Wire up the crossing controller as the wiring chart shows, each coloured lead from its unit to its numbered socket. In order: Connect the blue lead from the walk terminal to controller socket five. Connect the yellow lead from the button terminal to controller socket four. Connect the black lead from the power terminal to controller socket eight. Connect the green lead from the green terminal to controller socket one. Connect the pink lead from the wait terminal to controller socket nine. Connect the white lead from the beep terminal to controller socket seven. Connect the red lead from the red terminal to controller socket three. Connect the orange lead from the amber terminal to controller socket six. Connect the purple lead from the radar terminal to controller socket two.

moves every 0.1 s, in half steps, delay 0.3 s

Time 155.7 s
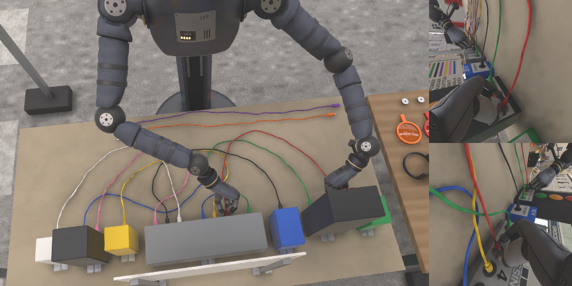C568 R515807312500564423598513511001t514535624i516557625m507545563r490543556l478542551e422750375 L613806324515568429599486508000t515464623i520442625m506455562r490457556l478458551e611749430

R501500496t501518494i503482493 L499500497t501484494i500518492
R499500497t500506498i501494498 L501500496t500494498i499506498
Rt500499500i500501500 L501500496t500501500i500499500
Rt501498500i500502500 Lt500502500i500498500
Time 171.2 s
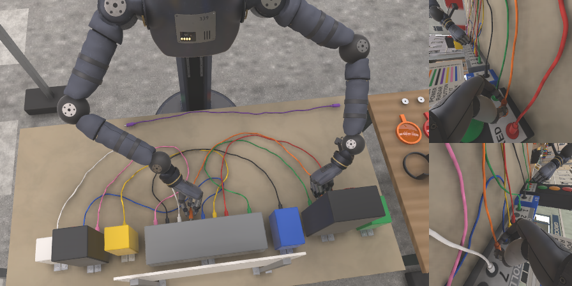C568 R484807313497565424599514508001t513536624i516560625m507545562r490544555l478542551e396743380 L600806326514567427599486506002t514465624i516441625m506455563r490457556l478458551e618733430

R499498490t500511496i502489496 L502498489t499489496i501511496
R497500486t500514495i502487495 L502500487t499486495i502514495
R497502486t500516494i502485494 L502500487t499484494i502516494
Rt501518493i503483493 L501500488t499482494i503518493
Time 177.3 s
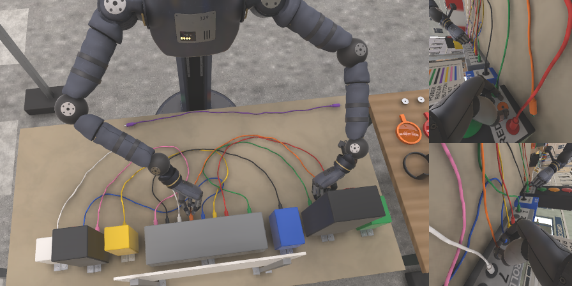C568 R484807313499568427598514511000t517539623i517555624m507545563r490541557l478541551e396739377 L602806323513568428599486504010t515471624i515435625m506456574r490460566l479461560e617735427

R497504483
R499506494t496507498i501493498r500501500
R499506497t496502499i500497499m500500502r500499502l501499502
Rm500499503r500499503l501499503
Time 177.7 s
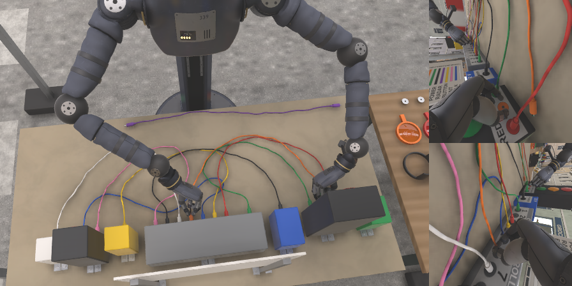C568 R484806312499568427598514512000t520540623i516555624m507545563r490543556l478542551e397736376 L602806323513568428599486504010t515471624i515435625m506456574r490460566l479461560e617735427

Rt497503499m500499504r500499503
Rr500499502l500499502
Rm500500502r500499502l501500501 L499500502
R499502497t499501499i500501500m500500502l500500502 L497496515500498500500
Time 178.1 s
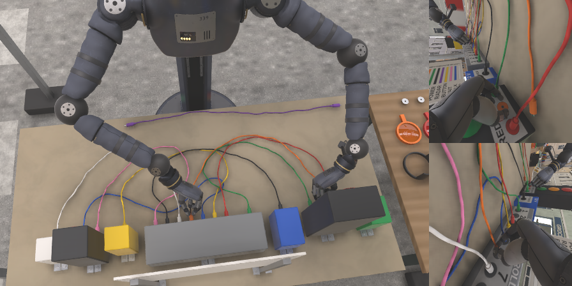C568 R484806312499568426598514511000t517538623i516555624m507544565r490542558l479541553e397737377 L602806322513568428599486504010t515471624i515435625m506456574r490460566l479461560e617735427

R500500500t498495500i499506501m500500502r500498503l501498503 L494494530499494502500
R501498503t498491501i498509502m500500502r500498504l501498503 L495494540498486506500
R499494504t499491501i499509501m500500502l501498503 L492496548496478509500
R499482512m500500502r500500502l500500502 L491500557495472511500
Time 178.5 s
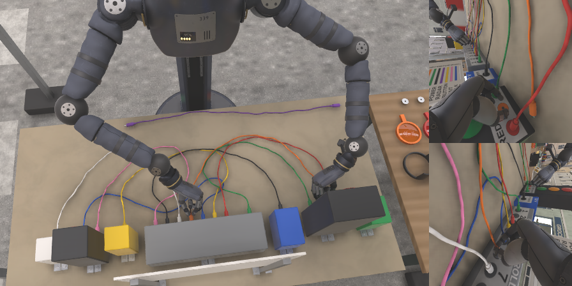C568 R484806312499568426598514511000t517538623i516555624m507544567r490541560l479540554e397738377 L602806324513568428599486505010t515471624i515435625m506456574r490460566l479461560e618734428

R497472519i500502500m500500502r500500502 L490504561496468514500t500503500i500497500
R495462528m500500502l500501501 L491510557494468516500
R495456535m499500502r500501501 L494516549496468514500
R495456535m499500502r500501501l500500501 L499518538495470511500
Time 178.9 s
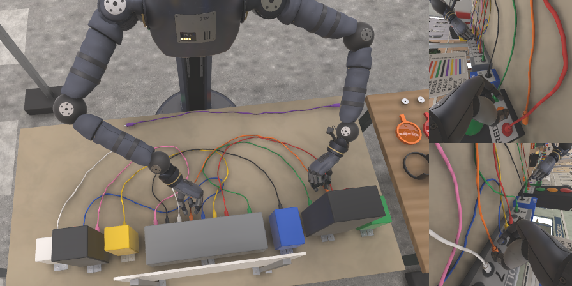C568 R484805314499568426598514511010t515529624i515564625m507544570r490539564l479538558e395737377 L600805334520567429598493521010t515471624i515435625m506456574r490460566l479461560e622730440

R497462534m500500502l500500501 L504518527495474511500
R497470529m500500502 L507520519497480508500
R497480519 L509518508498486506500
R499490509 L507520500
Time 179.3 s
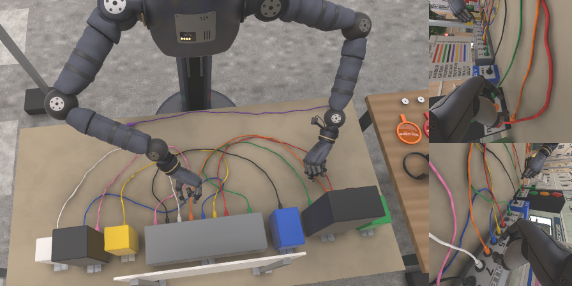C568 R483795321499568426598514511011t515528624i515565625m506544572r490540566l479539559e390734379 L600808345530567433590504544014t515474624i515433625m506456574r490460566l479461560e623732451

L506524492
L511520483
L513514477
L516508477
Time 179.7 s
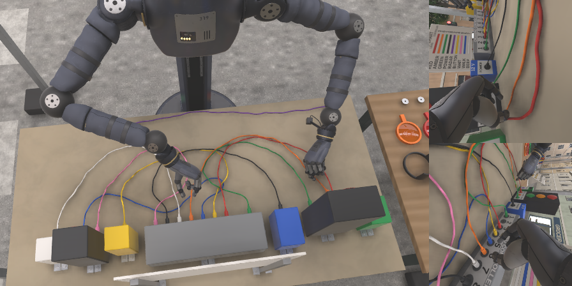C568 R483791325499568426598514511011t515528624i515565625m506544574r490540566l479539560e387733381 L601812348534568435584509553014t515474624i515433625m506456574r490460566l479461560e621738456

L514504476
L512502482
L509502487
L506502492t501500500
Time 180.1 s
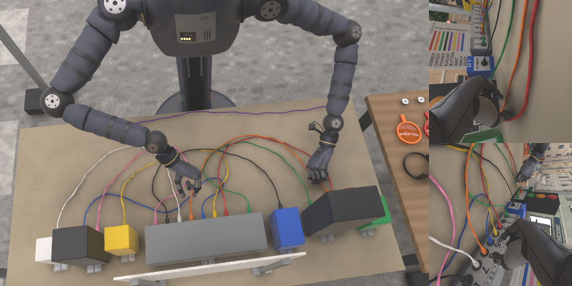C568 R483791325499568426598514511011t515528624i515565625m506544574r490540566l479539560e387733381 L604815343534568435584509553014t515474624i515433625m506456574r490460566l479461560e619742453

hold
hold
L507502490
L511502481
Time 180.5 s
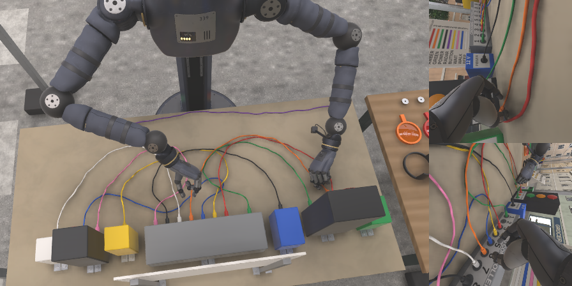C568 R483791325499568426598514511011t515528624i515565625m506544574r490540566l479539560e387733381 L606816340534568435584509553014t514474624i515433625m506456574r490460566l479461560e619742450

L514502476t502501500
L514504476500500500500t502498500i500503500
L514504478t501494499i500506499l500500499
L512506482t502488497i501512497m500500497r500500497l500500497
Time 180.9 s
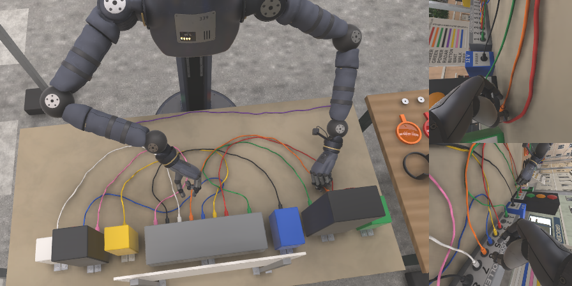C568 R483791325499568426598514511011t515528624i515565625m506544574r490540566l479539560e387733381 L608816337534568435584509553014t514473624i515433625m506456574r490460566l479461560e619742448

L510506485t503481495i503518494l501500497
L505506489t503480493i503519493m500500497r500500497
Lt504482494m500500497r500500497l501499497
L502504497i503517493m500500497
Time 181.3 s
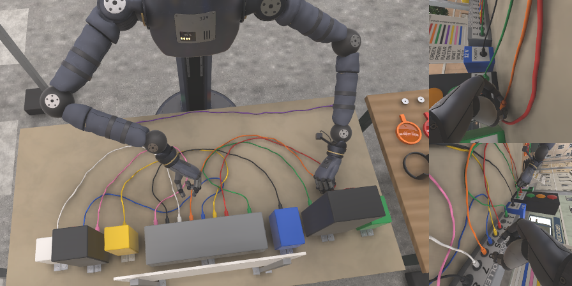C568 R483791325499568426598514511011t515528624i515565625m506544574r490540566l479539560e387733381 L610816334534568435584508553006t514468623i516439624m506456573r490460565l479461559e618743444

Lt504482493m500500497r500500497
L501504498t504481493i503518493m500500497r500500497l500500498
Lm500500497l500500498
hold
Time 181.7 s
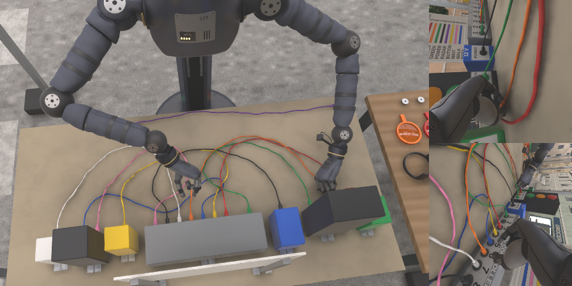C568 R483791326499568426598514511011t515528624i515565625m506544574r490540566l479539560e387733381 L611816332534568435584509553000t514464622i517442624m507456569r491460561l479460555e617744443

Lt504480493i503519492m500500497r499499498l500499498
L499502502
L489500512
L475496527m500499498r500498499l500499499
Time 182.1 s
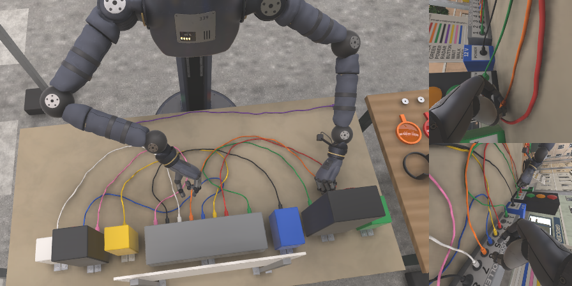C568 R483791325499568426598514511011t515528624i515565625m506544574r490540566l479539560e387733381 L611816332534568435584509553000t514464623i516442624m507456566r491460558l479460553e617744443

L462490542501504498500
L455480549501508496500t504483494i502517494
L458472544501518491500t503490497i500510497r500499499
L464470532504528486500t502493498i499508498
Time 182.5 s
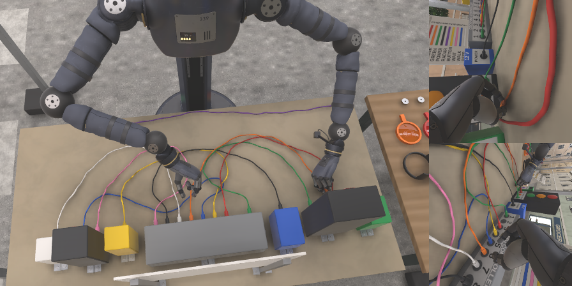C568 R483791325498568426598514511011t515528624i515565625m506544574r490540566l479539560e387733381 L608816335534568435584509553000t513464623i517442624m507456563r490459557l478459551e618742445

L477470509506532484500t503490497i500510496
L491474489504532486500t502491498i501509497
L503480466504530486500t502488497i502512496
L511486452506528484500t501491498i501508498
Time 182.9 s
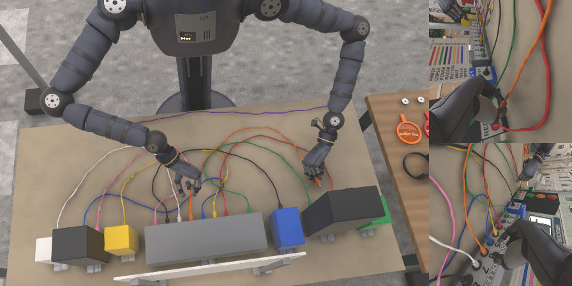C568 R483791325498568426598514511011t515528624i515565625m506544574r490540566l479539560e387733381 L598810344529567431592500539002t514465623i516441625m507455562r490457556l478458551e622734450

L511494445503522488500
L508500445503514492500t501492497i501508497
L506502456
L504502469500502500500
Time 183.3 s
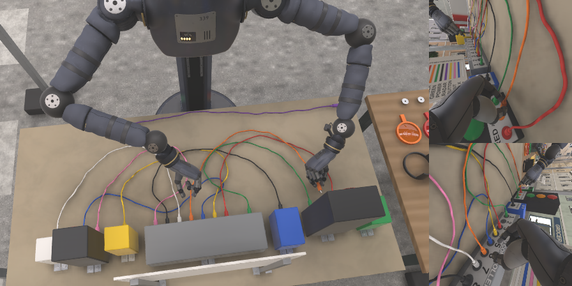C568 R483791325498568426598514511011t515528624i515565625m506544574r490540566l479539560e387733381 L599806336521566428598488518001t514465624i516441625m507455562r490457555l478458551e623728441

L500502486
L501500496
hold
hold
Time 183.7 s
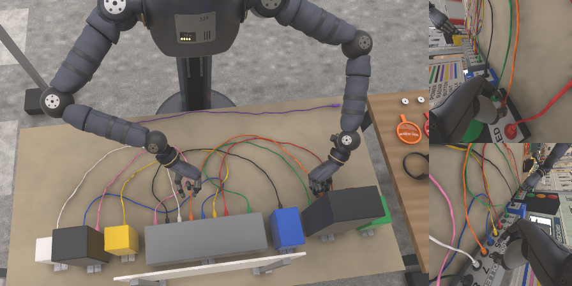C568 R483791325499568426598514511011t515528624i515565625m506544574r490540566l479539560e387733381 L600806328519566428598486513002t514465623i516441625m507455562r490457555l478458551e620731432

L499502497498502499500t500492497
L502502494498504499500
L501502491500504500500
L502500489
L501500488
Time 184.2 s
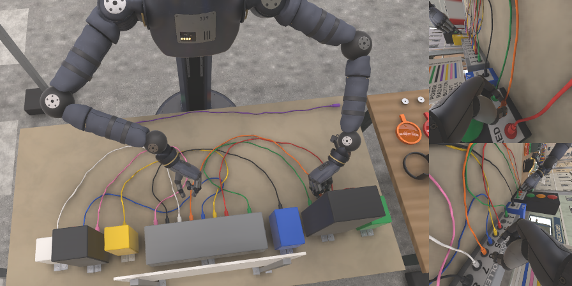C568 R483791325499568426598514511011t515528624i515565625m506544574r490540566l479539560e387733381 L600806327519566427598486513002t514465623i516441625m507455562r490457555l478458551e620732432

L501500491
L501498491t500491498i502510497
L503498488t499488497i502512496
Lt500486496i503514495
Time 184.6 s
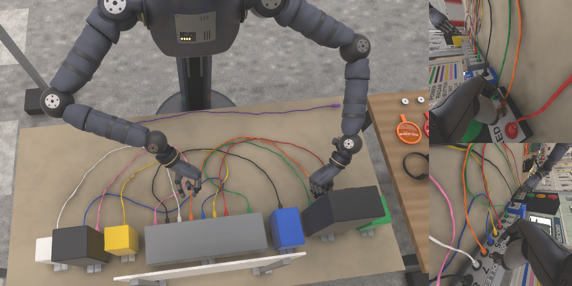C568 R483791325499568426598514511011t515528624i515565625m506544574r490540566l479539560e387733381 L600807325517566427598486511002t513465623i516441625m507455562r490457555l478458551e619733430

L501498491t500484494i503516493
Lt500482493i503519492
Lt500480492i502520491
hold
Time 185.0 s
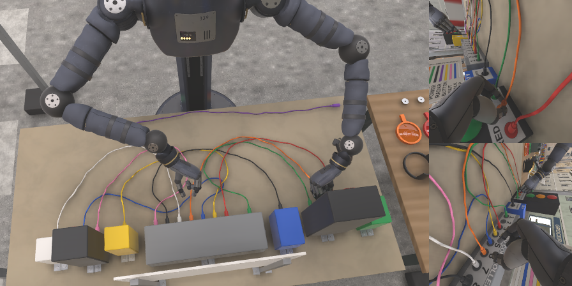C568 R483791326499568426598514511011t515528624i515565625m506544574r490540566l479539560e387733381 L601807324517566427598486510001t514464623i517441625m507455562r490457555l478458551e618733429

L499498490
L502498487
hold
L502498487
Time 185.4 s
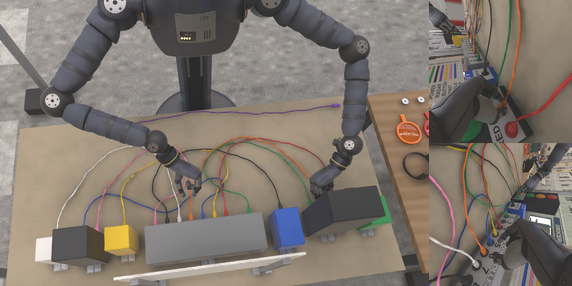C568 R483791326499568426598514511011t515528624i515565625m506544574r490540566l479539560e387733381 L601807324517566427598486511000t514464623i516442624m507455562r490457555l478458551e618733429

hold
hold
L502498487t500478491i504522490
Lt500476490i504524489
Lt500476489
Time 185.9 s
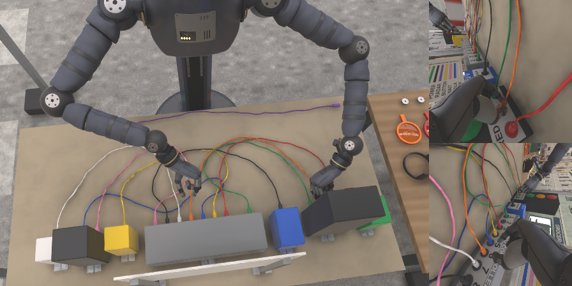C568 R483790326499568426598514511011t515528624i515565625m506544574r490540566l479539560e387733381 L601807324517566427598486510000t514464623i516442624m507455562r490457555l478458551e618733428

L501498484
L501498484
hold
hold
